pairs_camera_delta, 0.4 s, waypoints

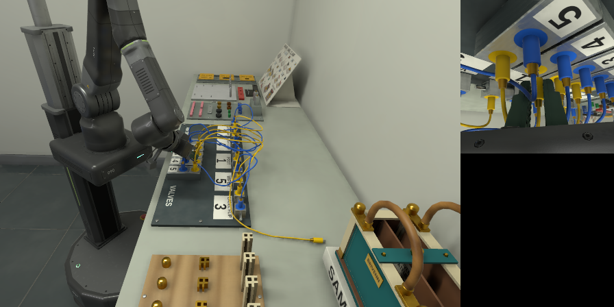R -127 6 928, 41 33 85, -78 -36 51, 12. Camera 570, 4 -85 -53

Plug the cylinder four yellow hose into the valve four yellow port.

position x=+5 y=-3 z=+5 rotation rx=+0.0 ry=+0.1 rz=+0.0 grip=-12
